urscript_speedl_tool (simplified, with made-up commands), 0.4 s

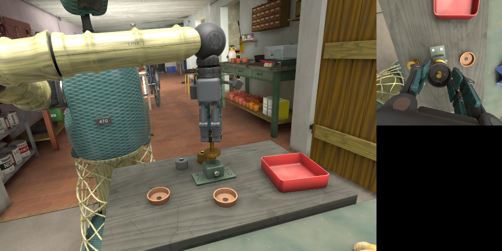R 47 218 568, 0 100 0, -20 0 -98, 50. Camera 362, -3 33 95, 100 8 0

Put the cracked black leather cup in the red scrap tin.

speedl(in_tool([0.000, -0.002, -0.050, 0.00, 0.00, 0.00]), a=5)
rq_move(163)
